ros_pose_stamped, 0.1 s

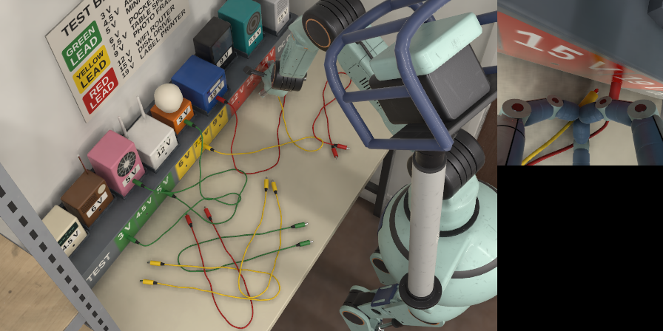R 553 -212 18, 46 -39 -80, -27 -92 30, 2, tips 0 -9 132, 6 4 130, -9 7 132. Base. Camera -164 806 1541, 34 -41 -84, -83 -55 -7
pose: {position: {x: 0.5534, y: -0.2121, z: 0.0182}, orientation: {x: 0.943, y: -0.090, z: 0.261, w: 0.183}}
gripper: {position: 0.0024}
thumb: {thumb_x: 0.0000, thumb_y: -0.0091, thumb_z: 0.1323}
index: {index_x: 0.0057, index_y: 0.0037, index_z: 0.1299}
middle: {middle_x: -0.0093, middle_y: 0.0071, middle_z: 0.1319}
base: {forward: 0.0000, left: 0.0000, turn_left: 0.000}

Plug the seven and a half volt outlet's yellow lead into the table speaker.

pose: {position: {x: 0.5473, y: -0.2119, z: 0.0352}, orientation: {x: 0.943, y: -0.090, z: 0.261, w: 0.183}}
gripper: {position: 0.0000}
thumb: {thumb_x: 0.0000, thumb_y: -0.0046, thumb_z: 0.1296}
index: {index_x: 0.0036, index_y: 0.0021, index_z: 0.1290}
middle: {middle_x: -0.0055, middle_y: 0.0033, middle_z: 0.1286}
base: {forward: 0.0000, left: -0.0001, turn_left: 0.000}
